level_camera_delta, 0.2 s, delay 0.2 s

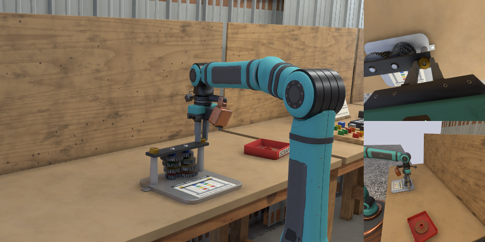R 82 388 1624, 0 100 0, 66 0 75, 29. Camera 525, 1 20 98, 100 -3 0

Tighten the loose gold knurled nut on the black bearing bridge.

R499501500500502500515
